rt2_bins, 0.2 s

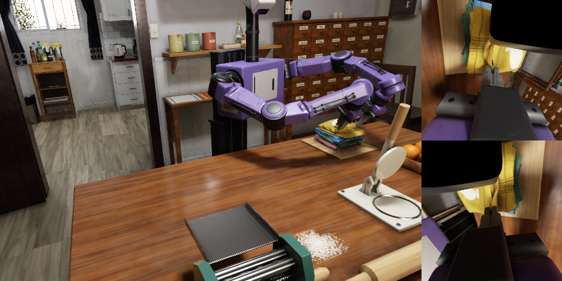R 475 68 115, -42 31 -85, 79 -32 -51, 5. L 513 161 114, -52 8 -85, -79 33 52, 5. Base. Camera 963 -1157 531, -68 64 -35, 70 72 -5

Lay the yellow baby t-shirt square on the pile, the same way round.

0 128 128 128 128 128 128 244 128 128 128 128 128 128 255 128 128 128
